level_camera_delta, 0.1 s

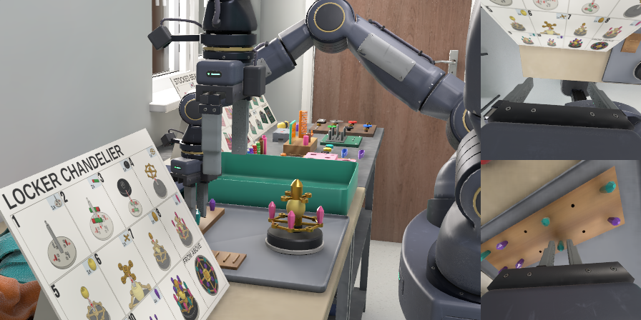R -84 418 1331, 0 100 0, 61 0 79, 23. L -13 180 824, 0 100 0, 27 0 96, 110. Base. Camera 461, 0 22 98, 100 -2 0

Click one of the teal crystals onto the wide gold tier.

R500501500500500500477 L500500500 B500500500
